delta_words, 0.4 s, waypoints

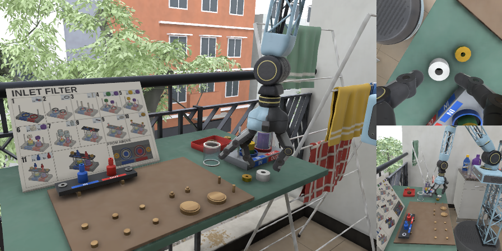R 236 331 786, 1 100 0, -93 1 38, 51, tips 0 -38 176, 30 125 157, 0 36 178, -30 125 157. Base. Camera 386, 0 27 96, 100 -2 0

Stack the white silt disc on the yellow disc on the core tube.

R right 1 down 32 near 1 open 1t500500500i500500500m500500500 B500500500
